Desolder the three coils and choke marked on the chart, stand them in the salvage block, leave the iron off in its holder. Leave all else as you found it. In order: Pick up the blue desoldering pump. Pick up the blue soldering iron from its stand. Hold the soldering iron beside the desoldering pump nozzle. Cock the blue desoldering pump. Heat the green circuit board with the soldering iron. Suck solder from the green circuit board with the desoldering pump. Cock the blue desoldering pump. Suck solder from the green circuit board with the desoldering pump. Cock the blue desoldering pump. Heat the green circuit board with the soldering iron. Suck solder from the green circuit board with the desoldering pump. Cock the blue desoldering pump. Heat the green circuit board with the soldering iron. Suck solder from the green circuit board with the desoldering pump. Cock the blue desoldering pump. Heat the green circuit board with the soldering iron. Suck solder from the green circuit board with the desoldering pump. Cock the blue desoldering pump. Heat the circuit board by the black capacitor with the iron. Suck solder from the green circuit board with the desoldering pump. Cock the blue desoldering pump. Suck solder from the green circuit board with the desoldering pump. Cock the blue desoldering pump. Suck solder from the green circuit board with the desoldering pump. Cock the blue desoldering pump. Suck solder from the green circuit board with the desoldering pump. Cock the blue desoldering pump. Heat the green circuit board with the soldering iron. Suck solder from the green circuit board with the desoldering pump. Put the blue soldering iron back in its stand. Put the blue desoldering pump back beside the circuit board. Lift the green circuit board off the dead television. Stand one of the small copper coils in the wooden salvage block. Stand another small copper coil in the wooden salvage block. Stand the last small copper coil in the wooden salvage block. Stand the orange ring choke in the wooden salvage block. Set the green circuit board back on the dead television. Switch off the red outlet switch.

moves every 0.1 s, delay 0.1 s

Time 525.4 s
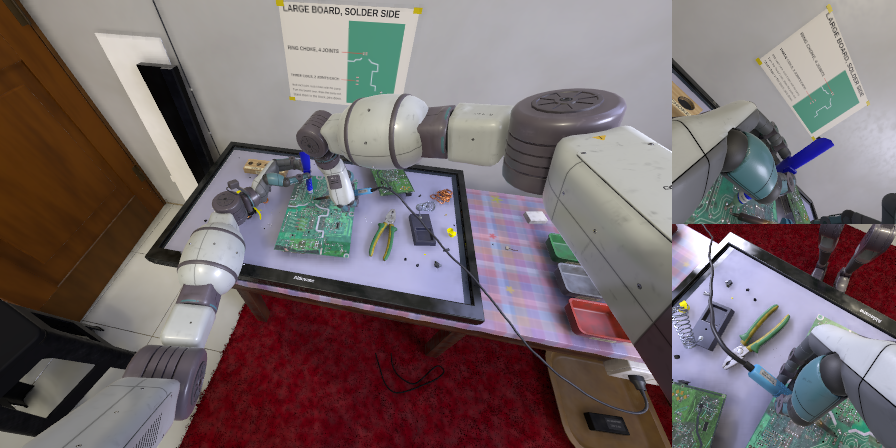C552 R511648400531574560505562421012t519542653i530575654m506576655e573556330 L473643413600501509509503400019t522460653i530419654m506423655e421640269 E500552

R507490497 L500485500
R510487497 L500480500
R509488496 L500482499
R506492498 L500489499
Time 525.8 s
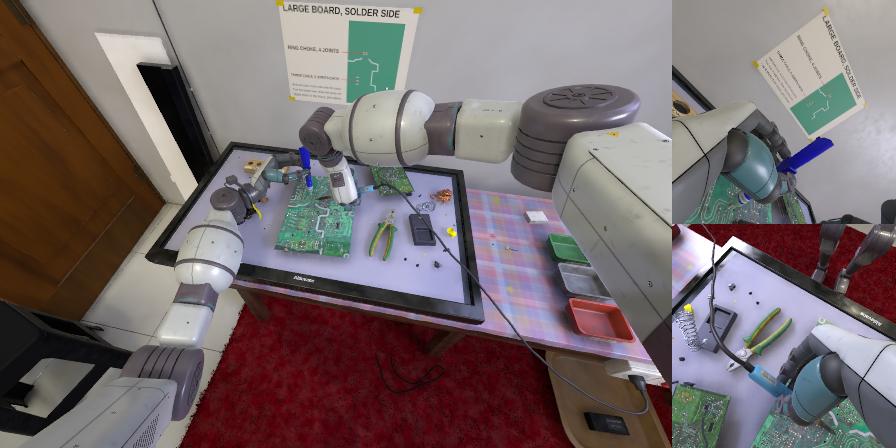C552 R514645399531574560505562421012t518542652i530575654m506576655e577554329 L473637413600501509509503400019t522460653i530419654m506423655e419639269 E500552

hold
hold
Rt503528489i499481492m500489495
hold
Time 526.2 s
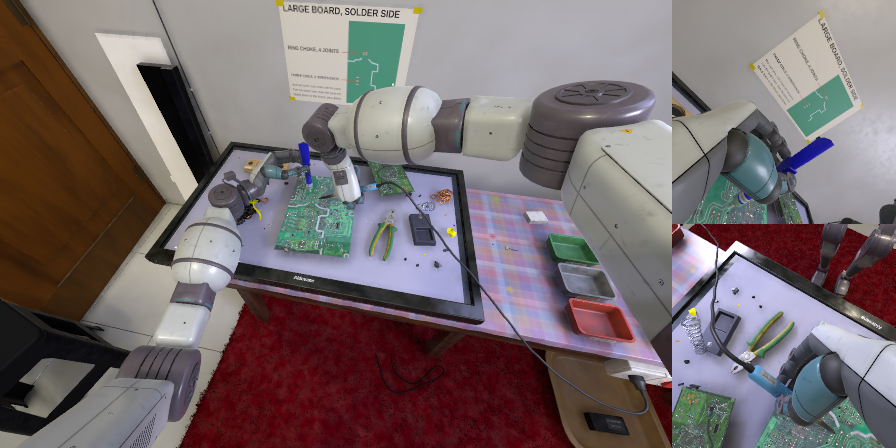C552 R515643398531574560505561421012t518542652i530575654m506576655e578553329 L473635413600501509509503400019t522460653i530419654m506423655e418639269 E500552

R508493494 L496497494499500500500
R521482484 L489493484498500500500e480502485
R527478471 L484492473495500500500e469504474
R519485458501500502500e540487488 L486494463491501500500e463504466
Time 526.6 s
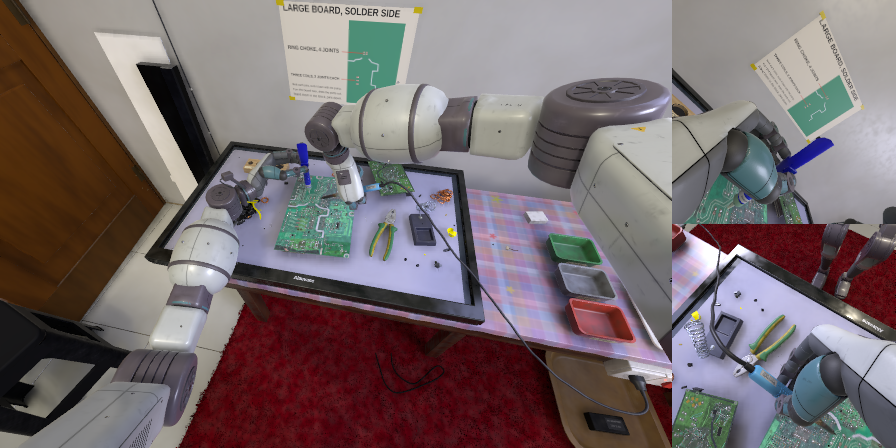C552 R520639394531574560505562422012t518542652i529574654m506576655e588549327 L470634409600501509509501400019t522460653i530419654m506423655e412640263 E500552

R507498449500500503500e533495488 L489499457487502500500e461503462
R499504445500500503500e527501489 L491502455484502499500e459499461
R496508442500500503500e522506490 L492504454483502499500e459495462
R495509442500500503500e520507490 L493505454483502499500e460492463
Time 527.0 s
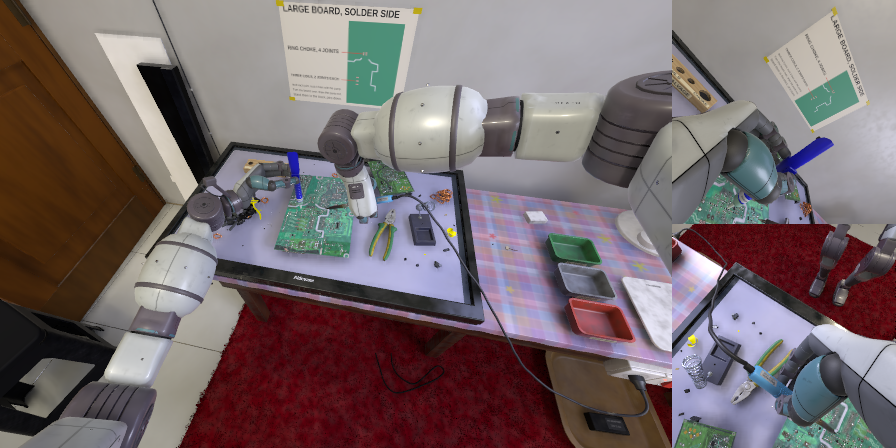C552 R522638374528574561503563422012t518542652i529574654m506576655e600549323 L466634392600502508508482402019t522460653i530419654m506423655e395640247 E500552

R496508442500500503500e517507491 L493503454484502499500
R496508441500500503500e516509491 L493504454484502499500t499487496m500507497
R496508441500500503500e514509492 L493504454484502500500
R495509442499500504500e512511492 L493504454483502500500
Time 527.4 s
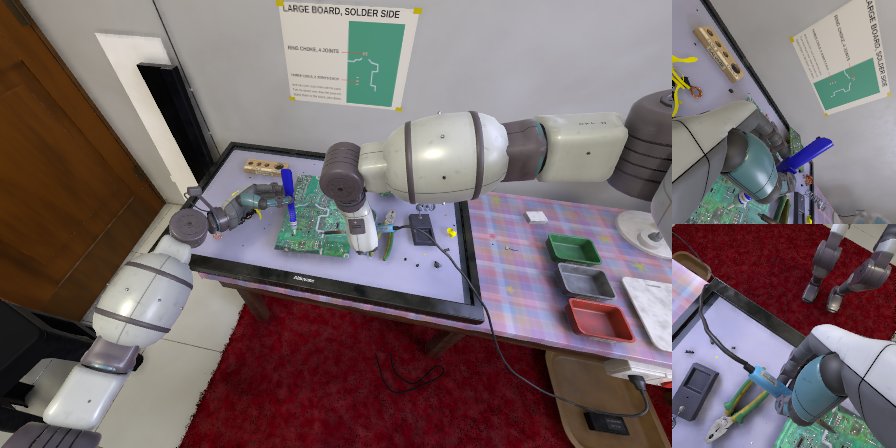C552 R520641351524574562501564423012t518542652i529574654m506576655e606552319 L463635373600503506507460409019t522460653i530419654m506423655e380636233 E500552

R495508443499500504500t505529489e510511493 L493503453483502499500
R496508442500500503500e507513494 L492504454483502499500
R496508441500500503500e504514495 L493506454483502499500
R496507442500500503500 L495506456484503500500
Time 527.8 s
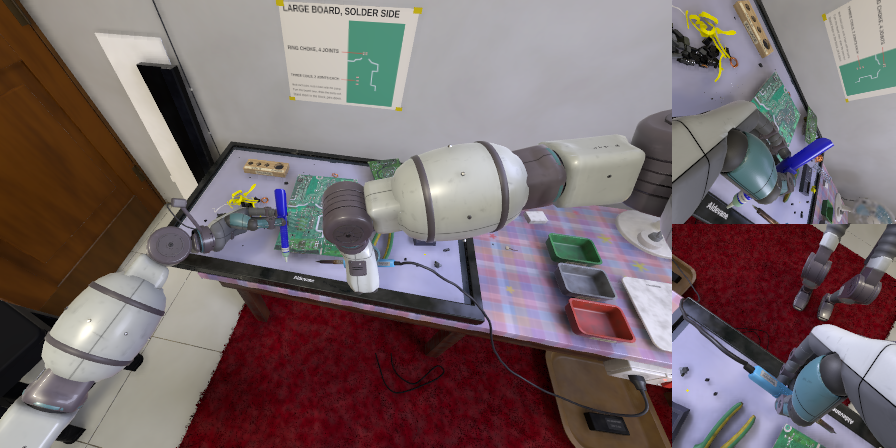C552 R519645328521575563498564424012t518542652i529574654m506576655e609557317 L460637355600503504505440420019t522460652i530419654m506423655e368628220 E500552

R495508443500500504500 L497509458484503499500
R495509443500500504500 L500512462483502499500
R492513448500500503500 L503516465483502499500
R488519454500500503500 L506518469483502500500
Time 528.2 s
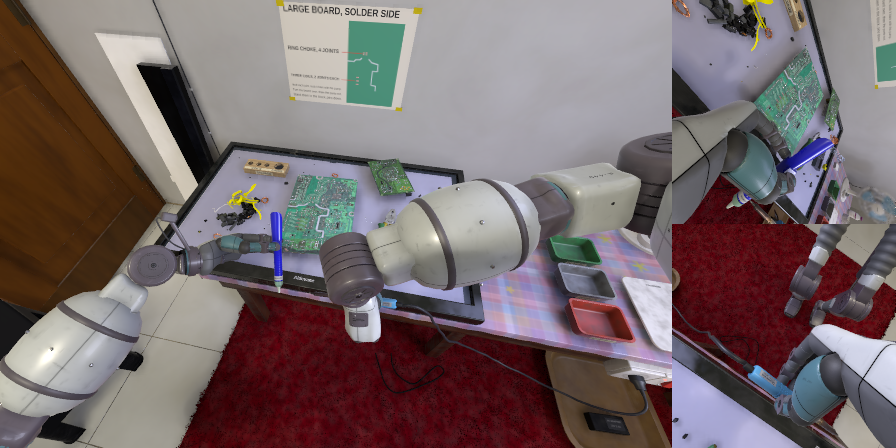C552 R516648305517575563495565424012t519542653i529574654m506576655e608566315 L459641338600503502503423437019t522460652i530419654m506423655e361622212 E500552

R480527462500500503500e476532502 L508522473483502500500
R473534471500500503500e470535503 L510524476483502500500
R469540476500500503500e466538501 L512526476483502499500
R468542478500500503500e467540498 L514527476483502499500
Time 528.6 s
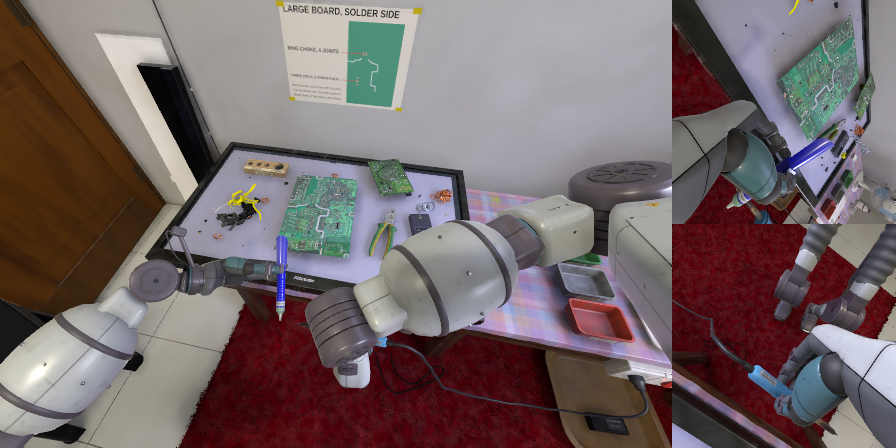C552 R508660291514576564492565425012t519542653i529574654m506576655e596580316 L463650327600502500502410456019t522460652i530419654m506423655e359620210 E500552

R468542478500500503500e467539495 L514526476484502500500
R468542478500499504500e468538492 L514526477484502500500
R470543481500499504500e471535490 L514526479485502500500
R475544486e476531489 L515525481487501500500
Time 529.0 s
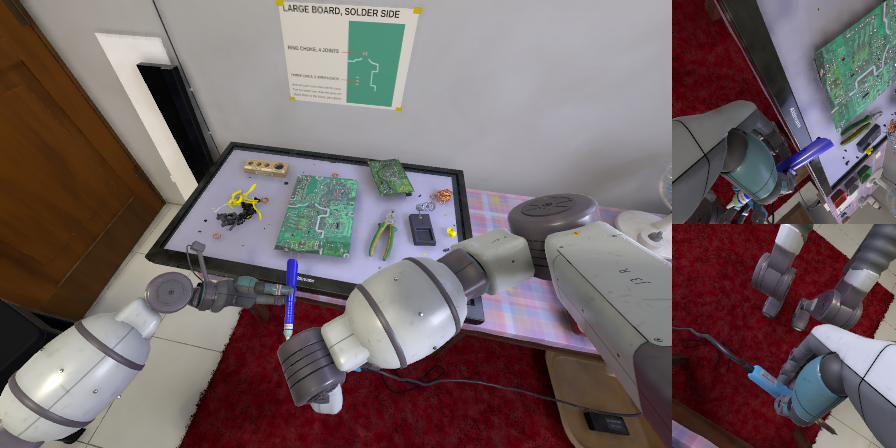C552 R495678282511576564490565425012t519542653i529574654m506576655e583595313 L469660317600500497500402478019t522460652i530419654m506423655e361622210 E500552

R482545492500500502500e482527488 L517523484491501500500
R488546496e488523488 L517522488494501500500
R493537505 L518521491
R498520516 L517519494499500501500
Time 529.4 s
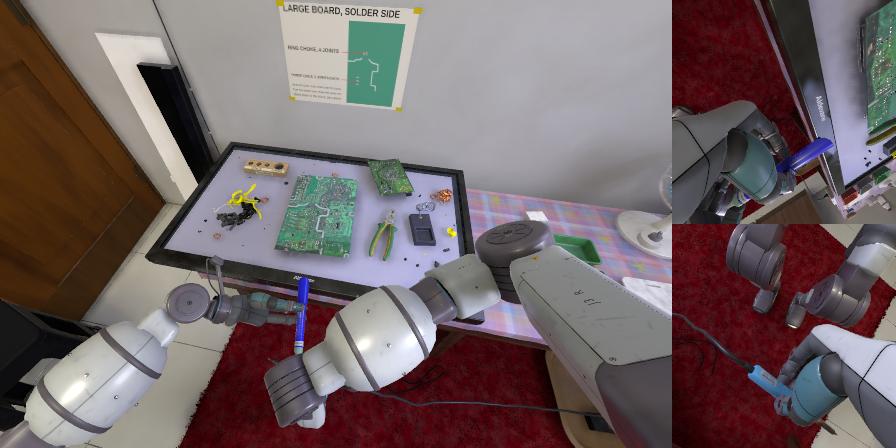C552 R488696279511576565489565425012t519542653i529574654m506576655e576605309 L476670311600499496499401490019t522460652i530419654m506423655e365626210 E500552

R500505524 L513517496
R501500528 L508516499
R501500524 L503512500
R501500514 L501506500
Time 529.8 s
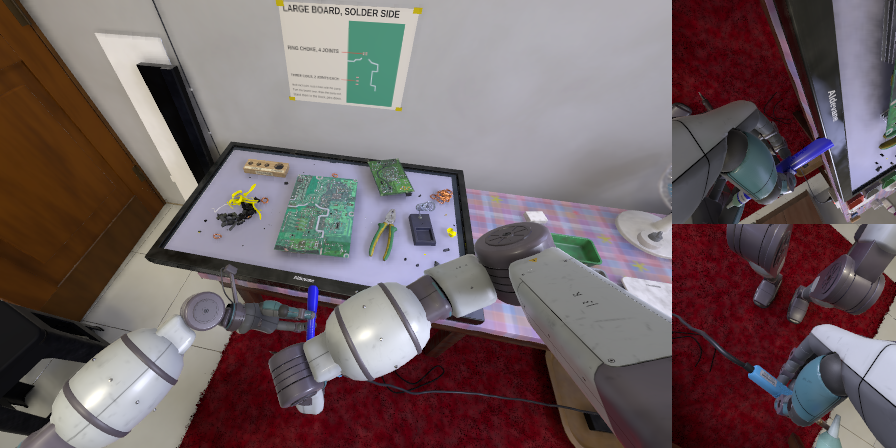C552 R487699289510576564489565425012t519542653i529574654m506576655e578602310 L480677309600500496500401490019t522460652i530419654m506423655e369629210 E500552

hold
hold
hold
hold
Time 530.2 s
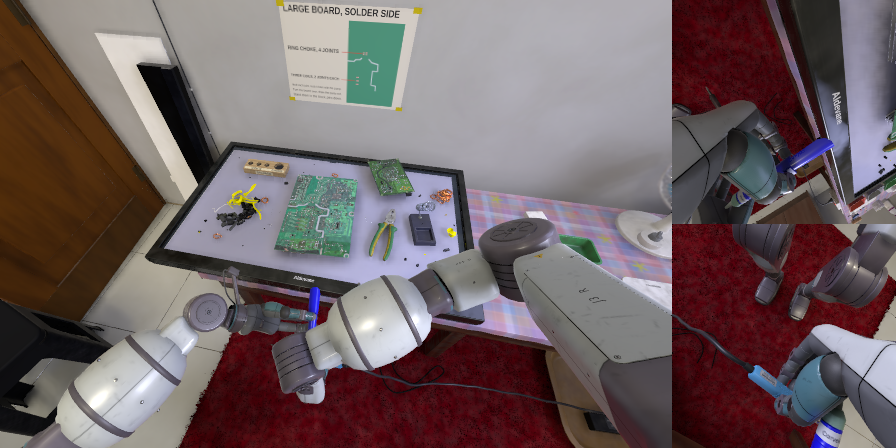C552 R488699291510576564489565425012t519542653i529574654m506576655e579601311 L480677309600500496500401490019t522460652i530419654m506423655e369629210 E500552

hold
R500500508 L500501502499500501500
R500500516 L500501505498499502500
R501500520 L500501506498499502500
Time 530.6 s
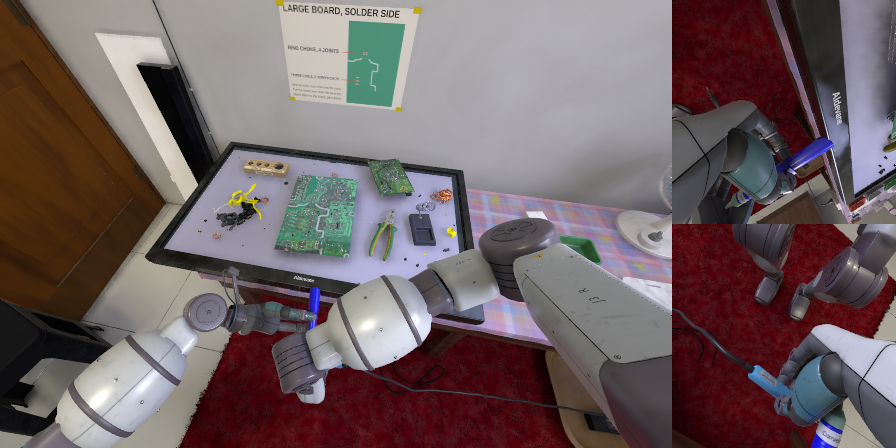C552 R488699293510576565489565425012t519542653i529574654m506576655e579600311 L480678310600501496501400491019t522460652i530419654m506423655e369629211 E500552

R501500517 L500501505498499502500
R500499514 L500500506
R500499513 L500499508
R500500514 L501499510
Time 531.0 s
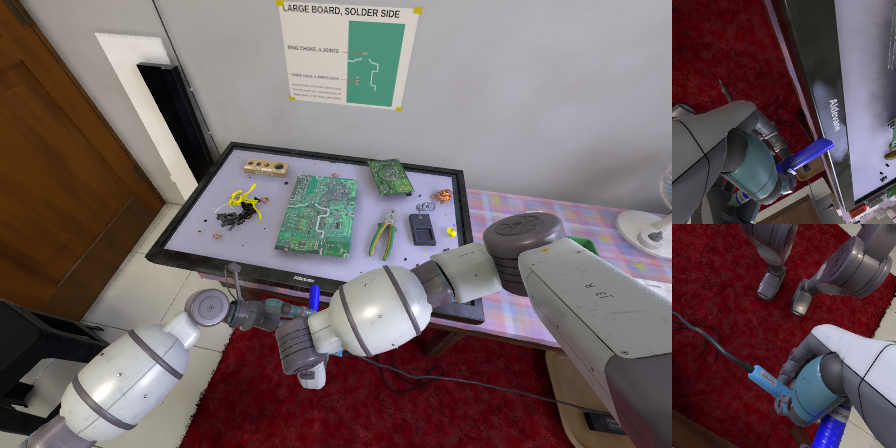C552 R488699299510576564489565425012t519542653i529574654m506576655e580598312 L480678312600503497503400493019t522460652i530419654m506423655e370630213 E500552

R501501517500500500500e500492505 L501498513
R501501520 L501498515t498488497m501508497
R501500521 L501498516
R501501521 L501498516
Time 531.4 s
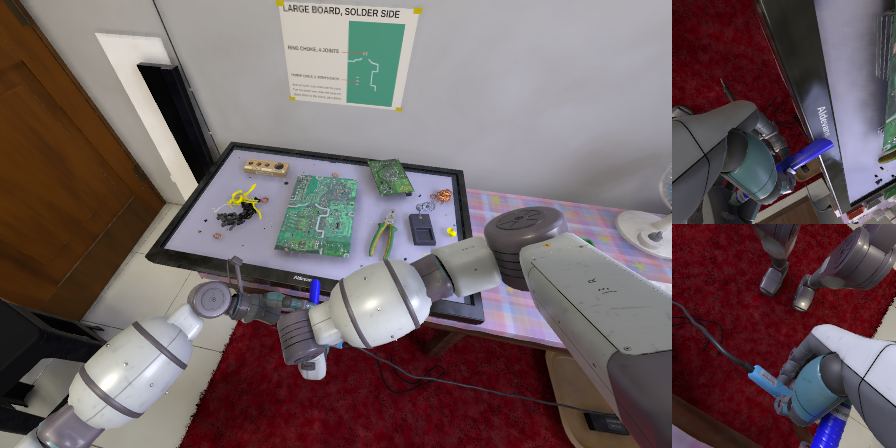C552 R488699304509575566489566426012t519542653i529574654m506576655e580596314 L480678317600503497503400493019t522460652i530419654m506422655e371631216 E500552

R501501521 L501498514
R501501520 L501499512
R501501518 L501499509
R501501514 L501499506
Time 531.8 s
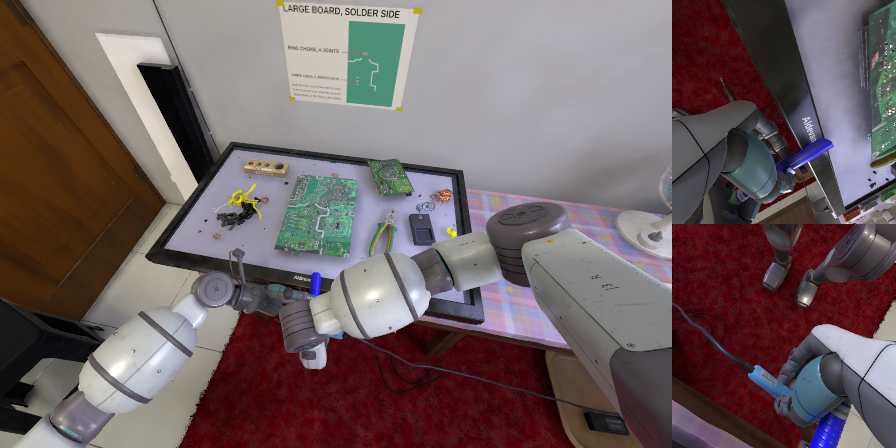C552 R488699310509574567490568427012t519542653i529574654m506576655e580595315 L480678322600503497503400493019t521459653i530418654m506421655e373632221 E500552

R501501512t506529488i500482493m501489495
L500499501
hold
hold
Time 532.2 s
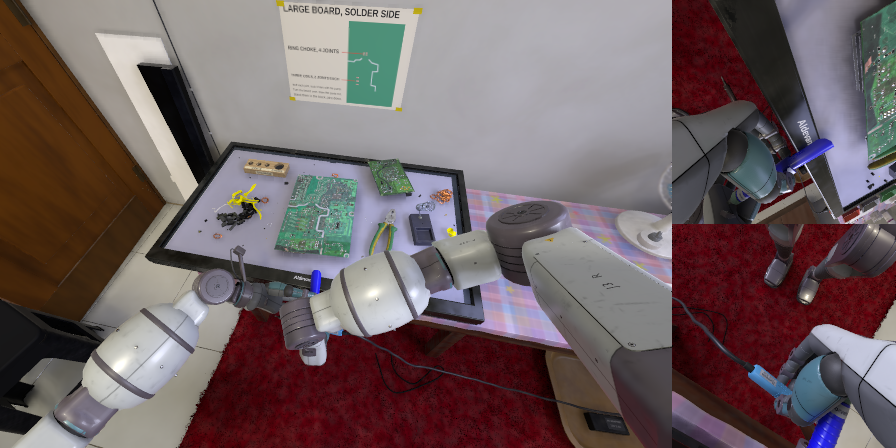C552 R488698312508573568490569428012t519542652i530574654m506576654e580595315 L480678323600503497503400493019t521459652i530418654m506421655e373632222 E500552

hold
Lt500490497m500510496
Lt500493498i500506499m500507498
L500501501498500499500t500498499i500502499m500502499
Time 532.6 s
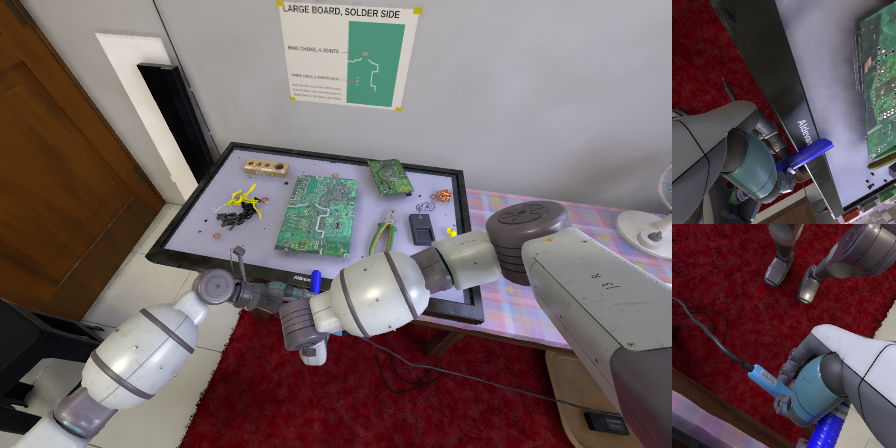C552 R488698312508573568490569428012t520542652i530574654m506576654e580595315 L480678323600503497503400493019t521459652i530418654m506421655e373632222 E500552

L500502500496500498500t500501500i500499500m501500500
L500503500495500498500m501500500
L500504500496499498500m500499500
L500503500t500501500i500500499m500499500
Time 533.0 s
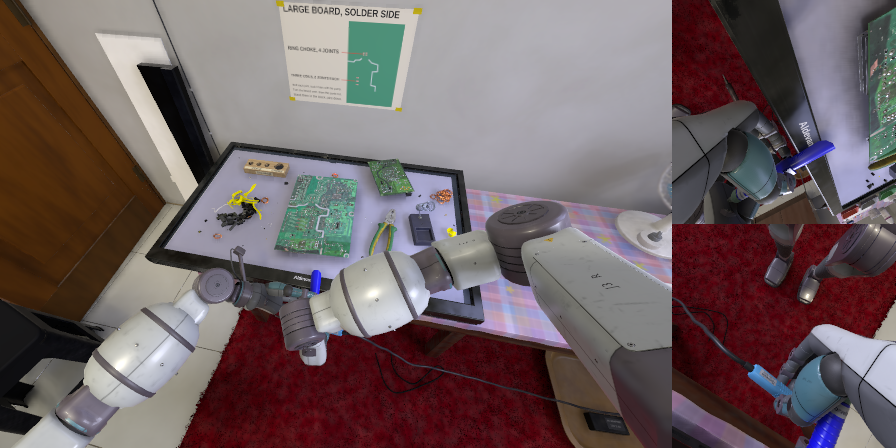C552 R488698312509572568490569428012t520542652i530574654m506576654e580595315 L480678323600501497501400498023t521461653i530415655m506420656e374633223 E500552

Lt500501500i500499500m500498500
L500501500499500500500i500498500
Li500499500
Lt500501500i500499500m500503499
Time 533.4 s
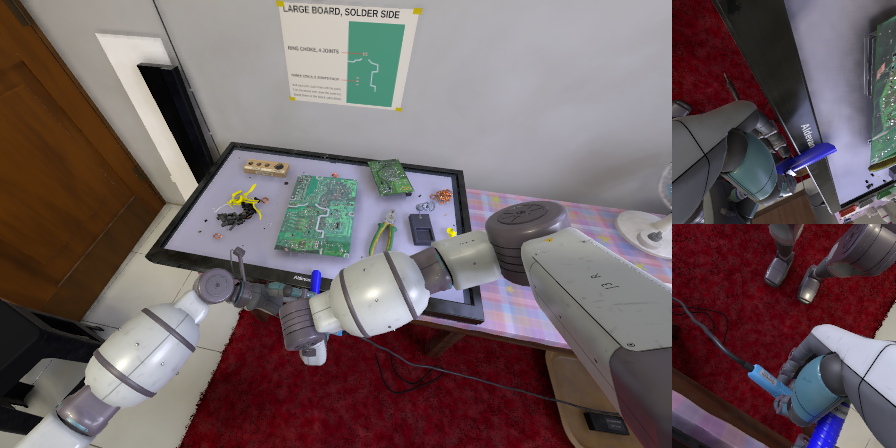C552 R488699312509572568490569428012t520542652i530574654m506576654e580595315 L480678323600500498500400499027t521463653i530414654m506418656e374633222 E500552

L499502500i500503500m500506499
L499503501m500507499
Lt500501500i500504500m499506499
Li500504500m500500499
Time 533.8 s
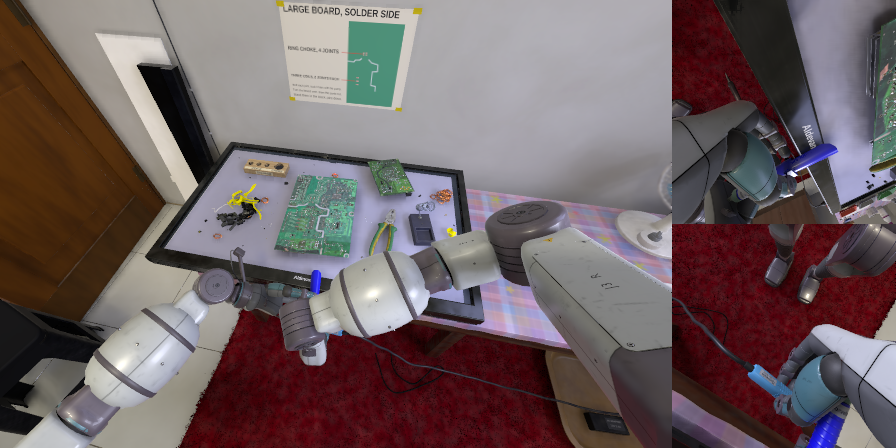C552 R488699312509572568490569428012t520542652i530574654m506576654e580595315 L480679323600500498500400499025t521465653i530417654m506423655e374633222 E500552

hold
Li500504500
Lt501497500i500501500m500502500
Lt501496499
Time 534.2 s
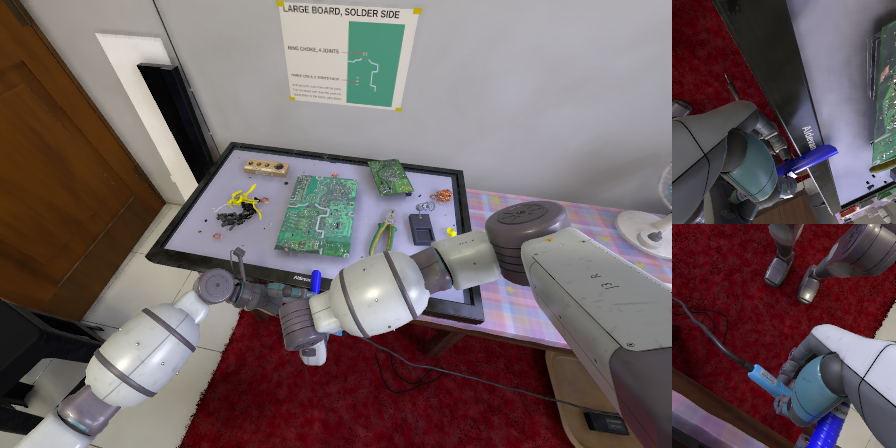C552 R488699312509572568490569428012t520542652i530574654m506576654e580595315 L480679323600500498500400499024t521466653i530419655m506423654e374633222 E500552

Lt501495499i500501499
Li500502499m500502499
L500501501
hold
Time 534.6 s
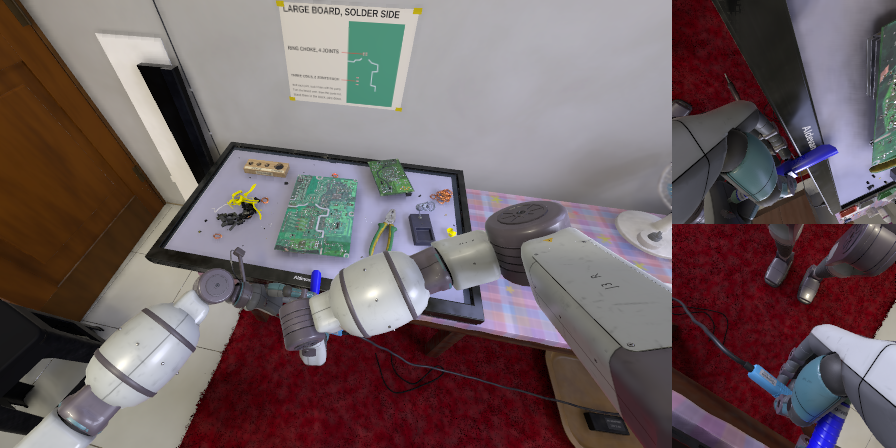C552 R488699312509572568490569428012t520542652i530574654m506576654e580595315 L480679323600500498500400499023t521465653i530419654m506424654e374633222 E500552

Lm500502500
hold
hold
R502501499 L500501500
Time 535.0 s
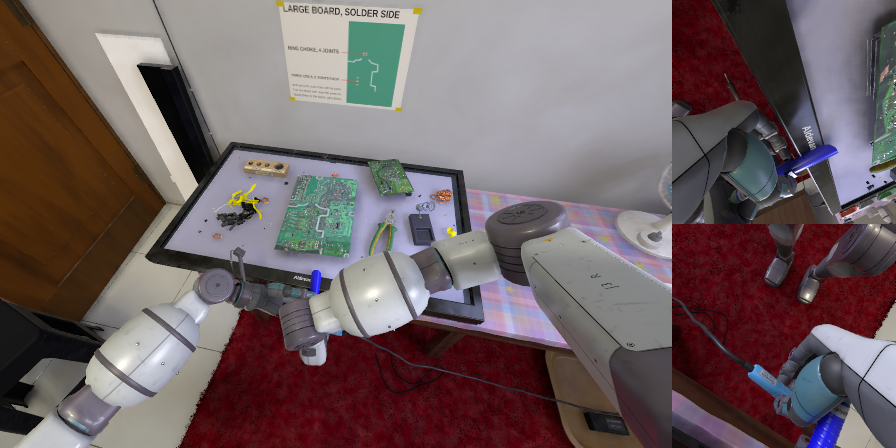C552 R488699312509572568490569428012t520542652i530574654m506576654e580595315 L480679323600500498500400499023t521465653i530419654m506424655e374633222 E500552

R501501489 L500501499
R501501480
R500500471 L500500499
R499499463 L500498499
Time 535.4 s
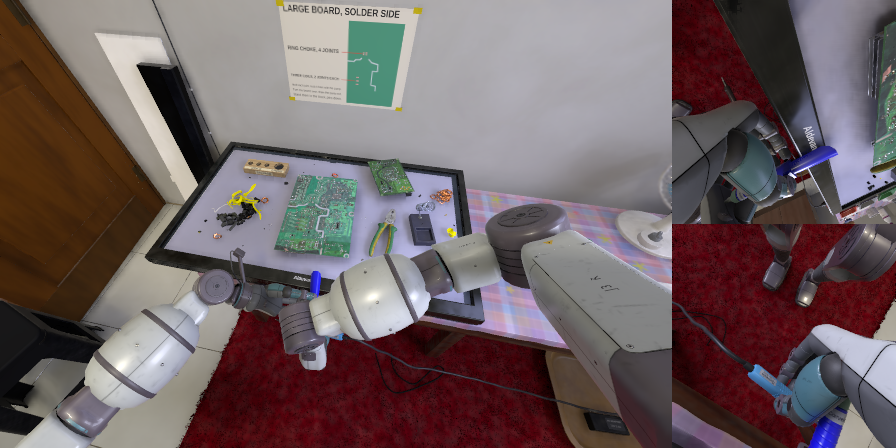C552 R488699306510575566489566426012t520542652i530574654m506576654e580597313 L480679322600500498500400499023t520465653i530420654m506424655e374633221 E500552

R500497459e496511494 L499495500
R506489461e502505496 L497484501
R515477469 L495472501
R523465485500500498500 L493466503501501500500
